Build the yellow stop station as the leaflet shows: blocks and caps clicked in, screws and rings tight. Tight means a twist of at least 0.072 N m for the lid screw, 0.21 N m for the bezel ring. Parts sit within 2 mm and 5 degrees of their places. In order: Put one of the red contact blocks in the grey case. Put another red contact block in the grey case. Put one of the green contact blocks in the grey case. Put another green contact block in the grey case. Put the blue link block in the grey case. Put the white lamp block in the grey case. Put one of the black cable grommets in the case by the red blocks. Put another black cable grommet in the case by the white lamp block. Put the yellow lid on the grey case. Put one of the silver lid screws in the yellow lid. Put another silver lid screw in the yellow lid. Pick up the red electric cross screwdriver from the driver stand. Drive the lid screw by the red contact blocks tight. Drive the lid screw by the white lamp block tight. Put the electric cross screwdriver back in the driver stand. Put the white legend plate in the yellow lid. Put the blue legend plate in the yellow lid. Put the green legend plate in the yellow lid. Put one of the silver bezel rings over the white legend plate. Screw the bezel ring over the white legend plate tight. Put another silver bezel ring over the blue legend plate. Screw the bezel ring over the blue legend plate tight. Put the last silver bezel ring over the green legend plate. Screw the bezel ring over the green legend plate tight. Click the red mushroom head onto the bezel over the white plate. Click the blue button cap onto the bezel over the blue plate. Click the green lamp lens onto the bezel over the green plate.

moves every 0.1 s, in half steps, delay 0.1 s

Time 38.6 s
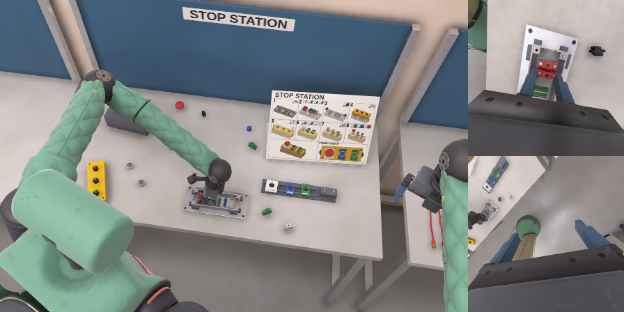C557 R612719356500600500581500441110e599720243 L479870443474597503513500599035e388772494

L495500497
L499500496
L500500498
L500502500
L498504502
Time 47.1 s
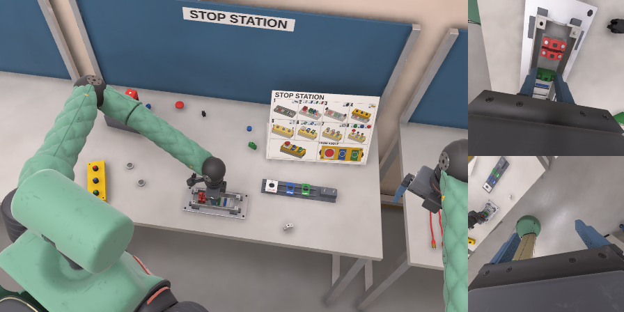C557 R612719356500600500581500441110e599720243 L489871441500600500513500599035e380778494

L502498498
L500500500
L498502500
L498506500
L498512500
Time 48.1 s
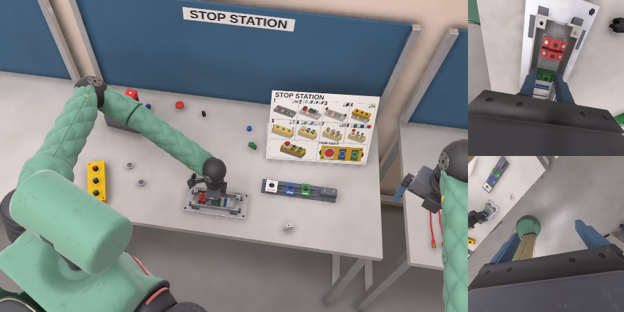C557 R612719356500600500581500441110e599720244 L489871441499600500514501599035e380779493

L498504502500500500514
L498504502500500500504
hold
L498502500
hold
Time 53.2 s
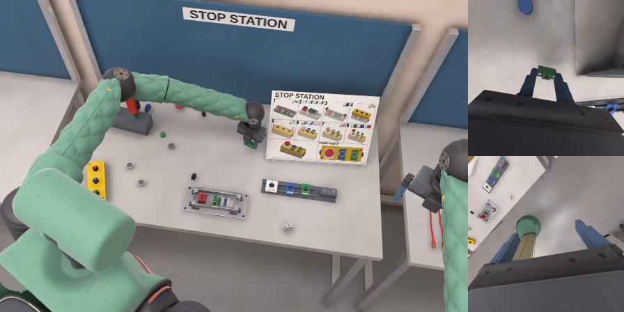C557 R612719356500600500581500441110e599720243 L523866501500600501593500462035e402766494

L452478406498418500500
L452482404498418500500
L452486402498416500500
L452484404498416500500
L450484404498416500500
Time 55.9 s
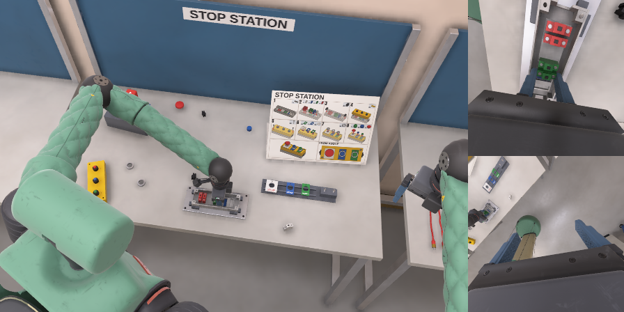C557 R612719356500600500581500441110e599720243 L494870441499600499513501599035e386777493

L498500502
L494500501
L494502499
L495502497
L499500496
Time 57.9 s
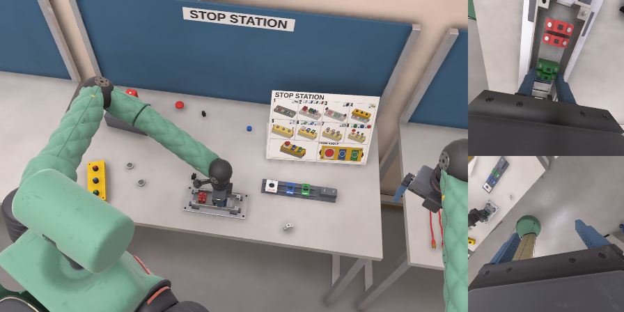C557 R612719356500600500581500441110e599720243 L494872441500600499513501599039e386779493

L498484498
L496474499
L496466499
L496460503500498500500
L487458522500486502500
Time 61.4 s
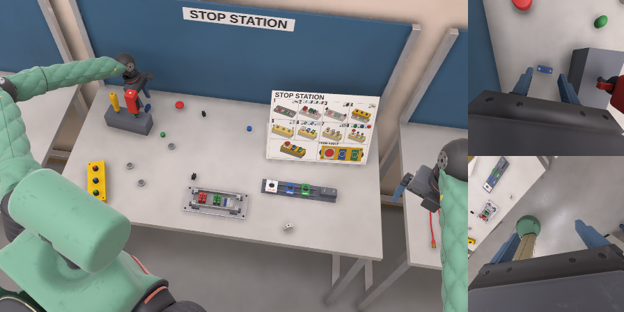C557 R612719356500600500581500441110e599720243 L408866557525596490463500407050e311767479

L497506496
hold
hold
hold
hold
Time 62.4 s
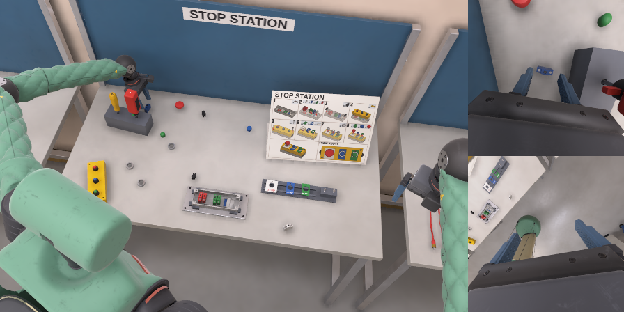C557 R612719356500600500581500441110e599721243 L408867557525596490463500407050e311767479

hold
hold
L500504500
L502512502
L502520500
L502522498e526510512
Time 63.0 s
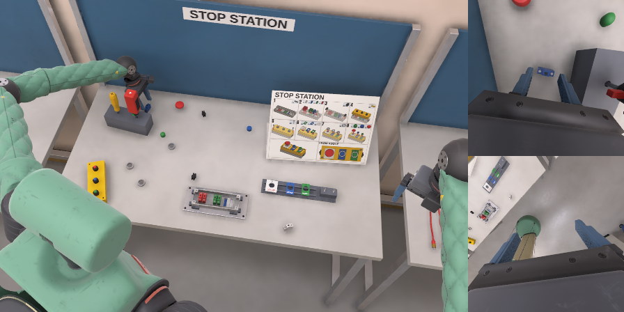C557 R612719356500600500581500441110e599721243 L408870558525596490463500407050e313769479

L500520498
L500514500
L500508498
L500502498500500500475
hold
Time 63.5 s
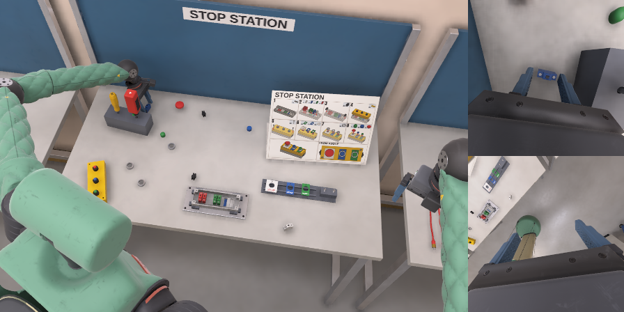C557 R612719356500600500581500441110e599721243 L408874558525596490463500407050e314769480

hold
hold
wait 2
L500494498
L500484498
L500472498
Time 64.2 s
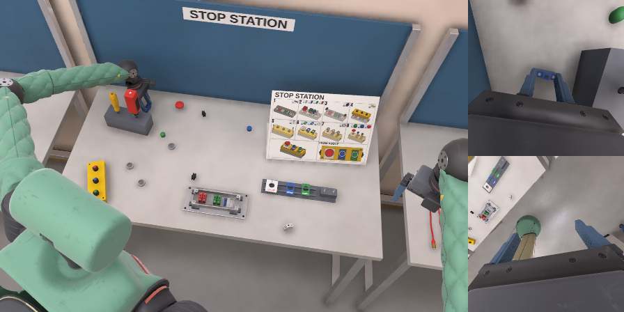C557 R612719356500600500581500441110e599721243 L408874558525596490463500407035e314769480

L500454498
L505444495500502500500
L530460484500518500500
L559484471500534500500
L588494455500552500500
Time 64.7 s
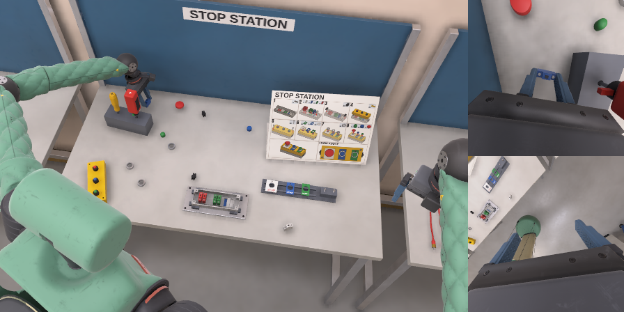C557 R612719356500600500581500441110e599721243 L413864556524596488455500411035e315767481

L607494440500564500500
L607492430500566500500e583510532
L602490423500566500500
L597488413500568500500
L590488406500568500500
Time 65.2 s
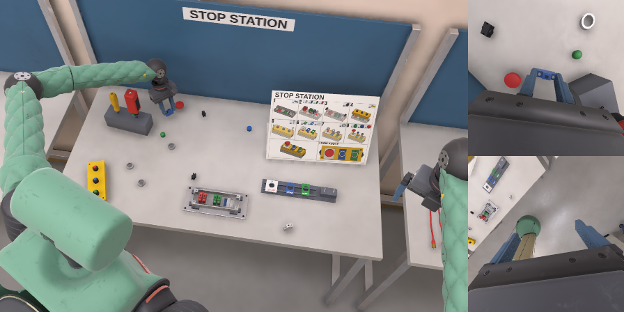C557 R612719356500600500581500441110e599721243 L441863539513596477412500452035e333769488

L585486401500568500500
L577488400500566500500e578506519
L572490395500566500500e577504517
L567488391498566500500e579506515
L561488388498568500500e579506513
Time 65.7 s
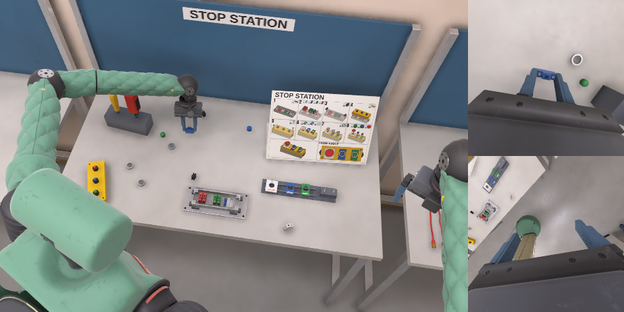C557 R612719356500600500581500441110e599720243 L464861512496597474401500515035e351770493

L554488387500566500500e578506511
L552488387500566498500e580506509
L550490386498566498500
L548490384498568500500
L550488386500568500500
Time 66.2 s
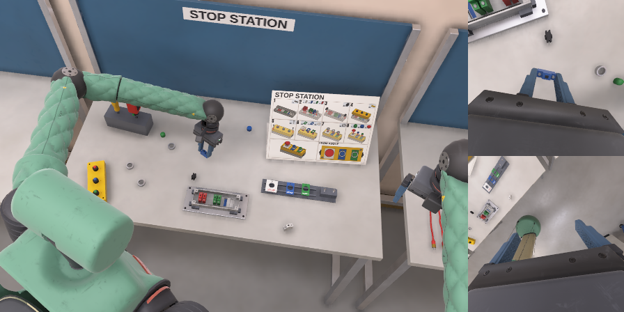C557 R612719356500600500581500441110e599720243 L480858480482597481430501571035e370770495

L549488388500566500500
L547492390500566500500e604500495
L549496390500568500500
L548502396500564500500
L539516418500556500500
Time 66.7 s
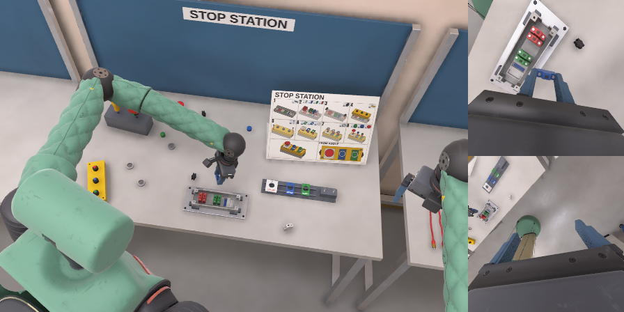C557 R613719356500600500581500441110e599720243 L495857450474596496487500599035e397771494

L525528446500542500500
L512534472498524498500
L501532494
L496524501
L496518499
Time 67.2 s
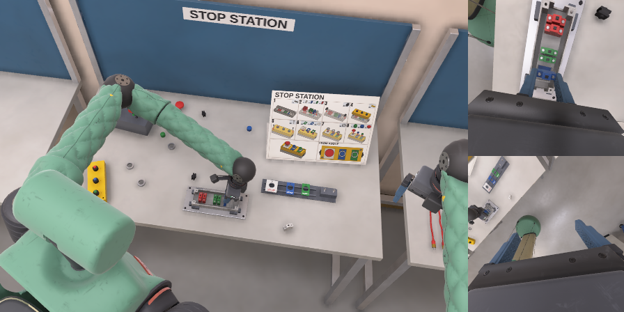C557 R612719356500600500581500441110e599720244 L500865440474597503513501599035e405775491

L500512498
L500508498
hold
L496500499
hold
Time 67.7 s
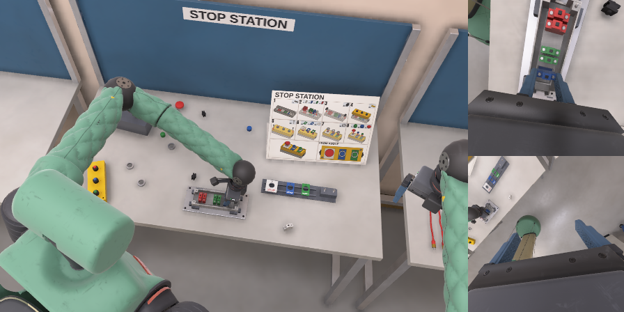C557 R613719356500600500581500441110e599720243 L500868440474597503513501599035e405777491

hold
hold
hold
hold
hold
hold
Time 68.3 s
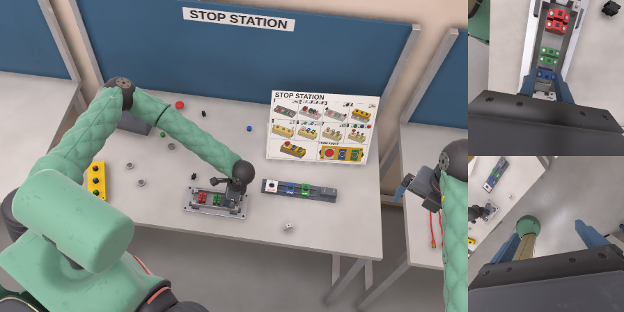C557 R612719356500600500581500441110e599720243 L500868440474597503513501599035e405777491

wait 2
L494504499
L492512499
L496510499
L500502500
L498500500
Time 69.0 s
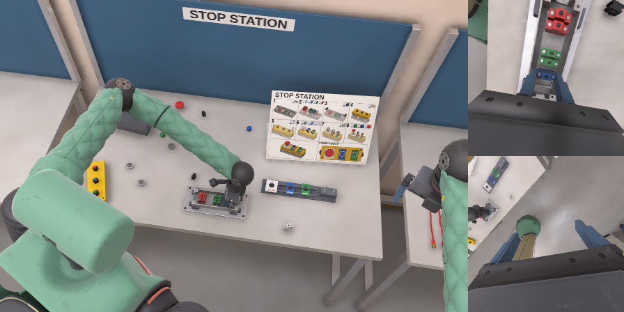C557 R612719356500600500581500441110e599720243 L500870440474597502513501599035e405778491

L494500501
L494500499
L495498497
L497498496
L499500496
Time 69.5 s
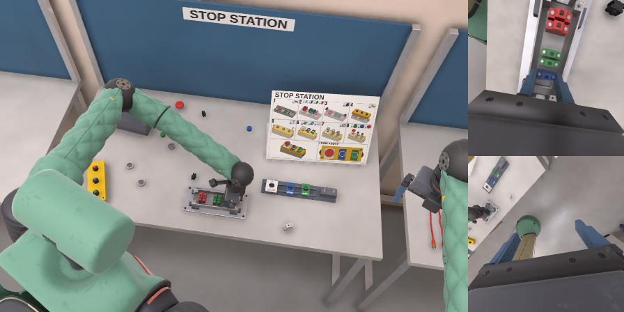C557 R612719356500600500581500441110e599720243 L499871440474597503513501599035e405778491

L500500498
L498502500
L498508500
L498512500
L498510500
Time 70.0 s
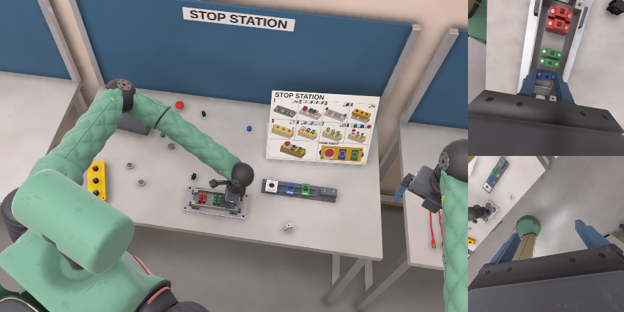C557 R612719356500600500581500441110e599720243 L499872440474596503513501599035e405779490

hold
hold
hold
L498506500
L498504500500500498514
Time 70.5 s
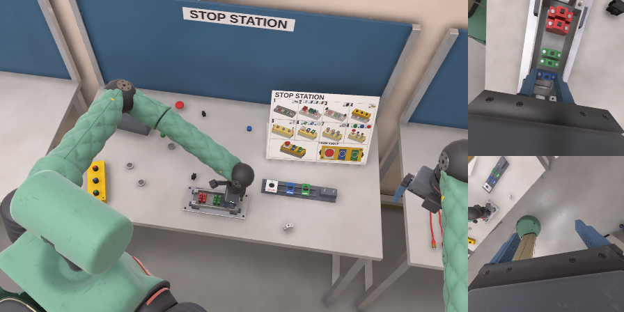C557 R612719356500600500581500441110e599720244 L499872440473596503513500599035e405779490

L500502500500500498504
hold
hold
hold
hold
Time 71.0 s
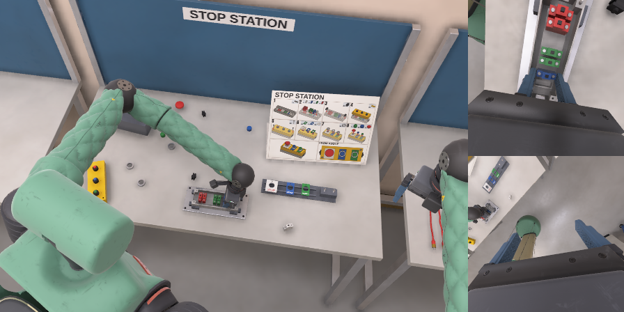C557 R613719356500600500581500441110e599720243 L500872440474596503513500599039e406779490

hold
L496486499e512492498
L498474498
L498464498
L500460498500504500500
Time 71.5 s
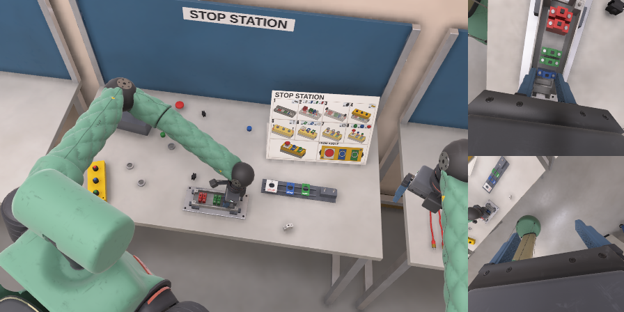C557 R612719356500600500581500441110e599720243 L500869439474597503513500599039e405776491

L515458494495516497500
L536464485491530493513
L563472475491536491500
L580482466491538491500
L591488461491540491500
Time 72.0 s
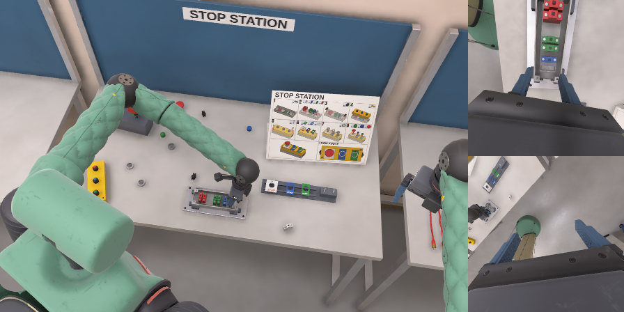C557 R612719356500600500581500441110e599720243 L510860436480598503535505594052e415773489

L591492461493538491500
L589496461493536491500
L591496461493538491500
L590496465495538491500
L592496463494538489500e579504458
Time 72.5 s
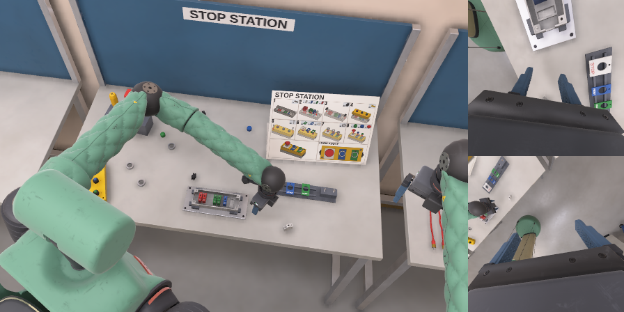C557 R613719356500600500581500441110e599720243 L536859425488599501566507574052e435774481

L592502463496538488500
L588510463496538488500
L570520470496538488500
L548528481499536490500
L523528491499522492500
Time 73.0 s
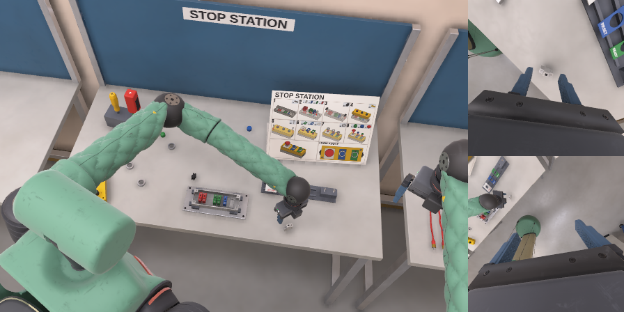C557 R613719356500600500581500441110e599720244 L559863417497600500589503546052e451777471

L504524497
L496516499
L496508499
hold
L498498498
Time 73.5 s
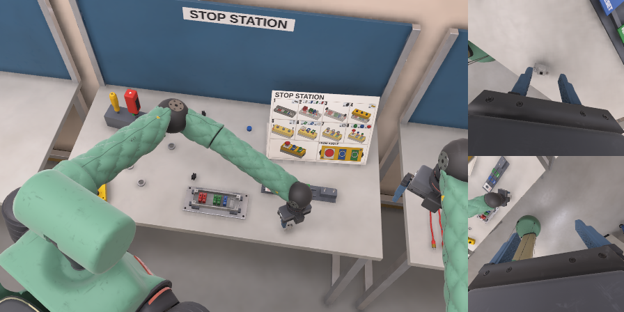C557 R612719356500600500581500441110e599720243 L561868416499600500592501540052e451779470

hold
hold
hold
hold
L496496501
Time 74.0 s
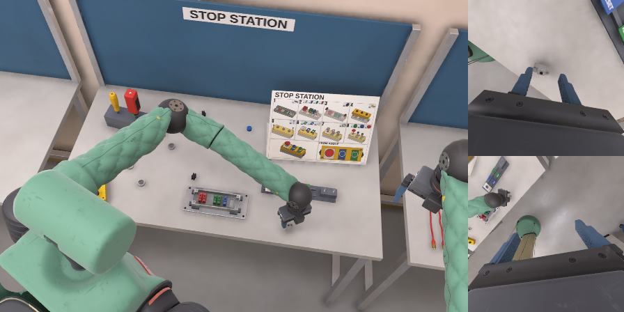C557 R612719356500600500581500441110e599720244 L561868416499600500592501540052e451779470

hold
hold
hold
L487502496500508500500
L480508491500512500500
L485514492500510500500
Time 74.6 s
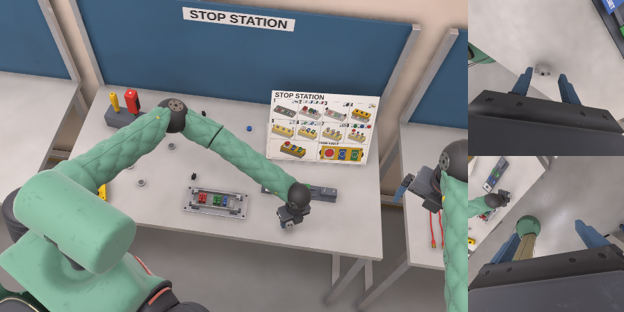C557 R612719356500600500581500441110e599720244 L559869415499600500593501536052e450780471

L493516497
L498516498
L500514498
L498510498
L496504499500500500473
